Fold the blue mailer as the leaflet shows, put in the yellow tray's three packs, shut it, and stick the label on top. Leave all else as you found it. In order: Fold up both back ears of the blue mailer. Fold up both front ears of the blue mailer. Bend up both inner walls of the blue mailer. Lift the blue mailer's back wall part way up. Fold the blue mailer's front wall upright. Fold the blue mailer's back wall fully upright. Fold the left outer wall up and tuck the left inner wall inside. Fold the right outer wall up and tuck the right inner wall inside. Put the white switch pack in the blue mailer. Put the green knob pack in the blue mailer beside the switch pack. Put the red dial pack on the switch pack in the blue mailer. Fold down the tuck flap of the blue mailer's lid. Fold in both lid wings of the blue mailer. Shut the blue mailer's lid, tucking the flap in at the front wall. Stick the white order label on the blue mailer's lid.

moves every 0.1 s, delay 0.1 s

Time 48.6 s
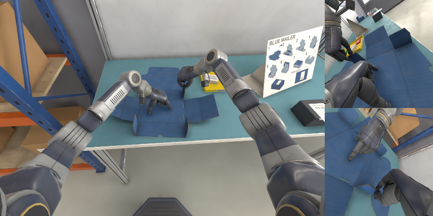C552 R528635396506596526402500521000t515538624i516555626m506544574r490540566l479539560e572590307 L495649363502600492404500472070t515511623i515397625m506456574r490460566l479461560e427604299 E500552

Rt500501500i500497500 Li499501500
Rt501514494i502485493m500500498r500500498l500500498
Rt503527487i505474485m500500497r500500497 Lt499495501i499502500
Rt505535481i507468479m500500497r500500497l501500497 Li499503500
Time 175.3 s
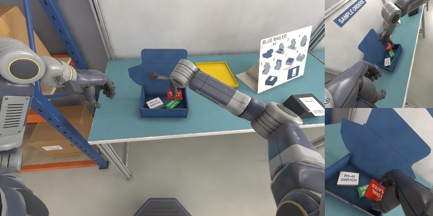C552 R507624370500600499502501600032t515515624i515579626m506545563r490543556l478542551e573586308 L449592329500600500443500418037t515479624i521427625m504428625r487427621l473426609e392596276 E500552

R457503509e461494512
R465506509501499500500
R479508508
R491508506
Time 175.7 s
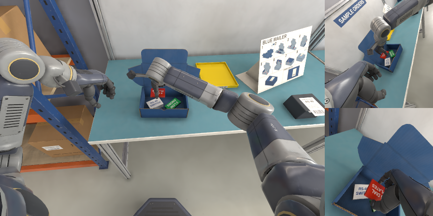C552 R489627375501600500500500600032t515515624i515579626m506545563r490543556l478542551e559584312 L449592329500600500443500418037t515479624i521427625m504428625r487427621l473426609e392596276 E500552

R498505503
hold
hold
hold
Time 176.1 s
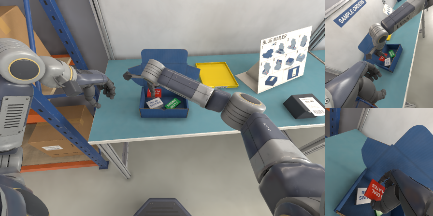C552 R488629376500600500500500600032t515515624i515579626m506545563r490543556l478542551e557584312 L449592329500600500443500418037t515479624i521427625m504428625r487427621l473426609e392596276 E500552

hold
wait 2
R502499499
hold
hold
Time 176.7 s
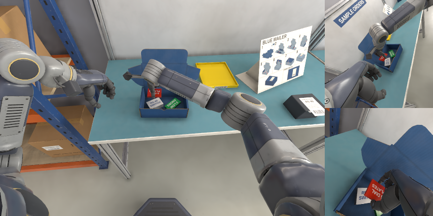C552 R488629376500600500500500600032t515515624i515579626m506545563r490543556l478542551e558585312 L449592329500600500443500418037t515479624i521427625m504428625r487427621l473426609e392596276 E500552

hold
R502505498
R502512498
R501521498499500500500
R501527498
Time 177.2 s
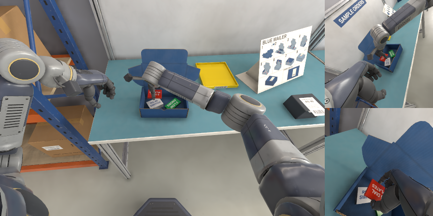C552 R488633376500600500500500600032t515515624i515579626m506545563r490543556l478542551e557587311 L449592329500600500443500418037t515479624i521427625m504428625r487427621l473426609e392596276 E500552

R501527498
R501523498e499508497
R501518498e499505498
R501512499e498504498
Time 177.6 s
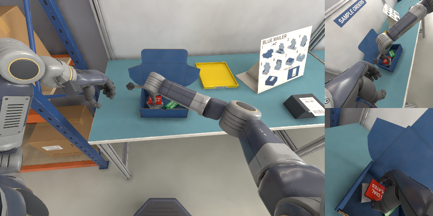C552 R488644376500600499500501600032t515515624i515579626m506545563r490543556l478542551e557591309 L449591329500600500443500418037t515479624i521427625m504428625r487427621l473426609e392596276 E500552

R501507499e498502499
R501504499t500509499i501491499
R501502499t500503500i500497500
Rt500499500i500501500
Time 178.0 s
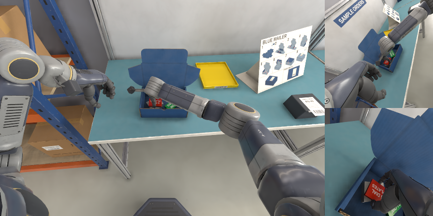C552 R488647376500600499500501600033t515514624i515579626m506545563r490543556l478542551e556592308 L449591329500600500443500418037t515479624i521427625m504428625r487427621l473426609e392596276 E500552

Rt500498500i500502500
Rt500497500i500503500
Rt500496500i500504500
Rt500494500i500505500m500499505r500499504l501498503
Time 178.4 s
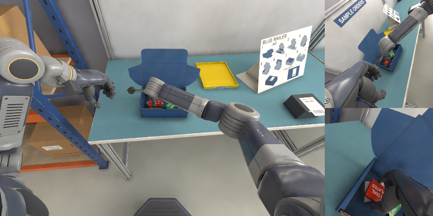C552 R488647376500600499500501600038t515511624i515583626m506545563r490543556l478542551e556592308 L449591329500600500443500418037t515479624i521427625m504428625r487427621l473426609e392596276 E500552

Rt500496500m500498507r500499503l500499503
Rm500498507r500498506l500499504
Rm500500506r500499504l500499502
Rm500501504l501498504
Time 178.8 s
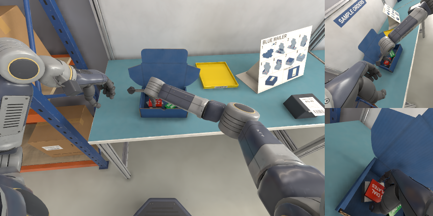C552 R488647376500600499500501600043t515507624i515587626m506543571r490541562l478540555e556592308 L449591329500600500443500418037t515479624i521427625m504428625r487427621l473426609e392596276 E500552

Rm500501503r500500502
Rr500500502l501499503
Rr500500502
Rr500500502l500500502
Rr500500502
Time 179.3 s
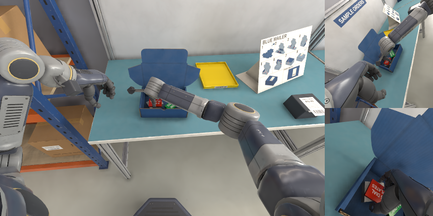C552 R488647376500600499500501600043t515507624i515587626m506544574r490540566l478539560e556592308 L449591329500600500443500418037t515479624i521427625m504428625r487427621l473426609e392596276 E500552

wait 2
R501495499
R501490499
R501482499
R501476499
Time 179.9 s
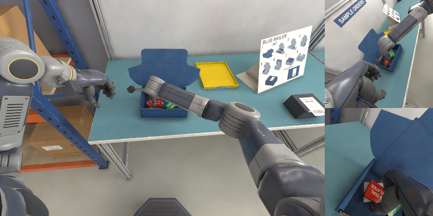C552 R488644376500600499500501600043t515507624i515587626m506544574r490540566l478539560e557591309 L449591329500600500443500418037t515479624i521427625m504428625r487427621l473426609e392596276 E500552

R501472499
R501469498
R504467495500500501500e507486505
R507466491501500502500t500503500i500497500
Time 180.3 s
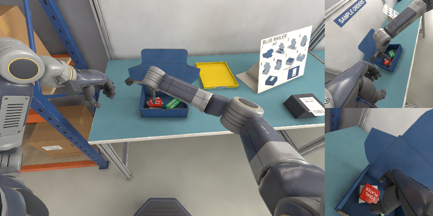C552 R488632375500600500500500600043t515507624i515587626m506544574r490540566l478539560e559585311 L449591329500600500443500418037t515479624i521427625m504428625r487427621l473426609e392596276 E500552

R515466488503500502500t500511500i500489500
R523465485504500503500t500511500i500489500
R529465485504500505500t500510500i500489500e535497493
R533466485505499506500t500508500e538498489
